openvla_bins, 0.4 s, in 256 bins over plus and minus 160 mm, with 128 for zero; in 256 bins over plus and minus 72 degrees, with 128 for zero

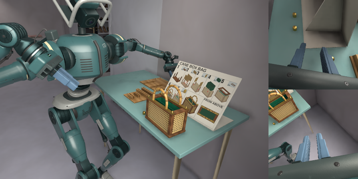R -190 -15 535, 68 64 36, 12 39 -91, 17. L 311 -87 1288, 22 87 -43, -95 10 -29, 35. Base. Camera 1321, 2 -92 -40

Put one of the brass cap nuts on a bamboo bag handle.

128 128 128 128 128 128 38 175 151 123 128 128 128 80 128 128 128
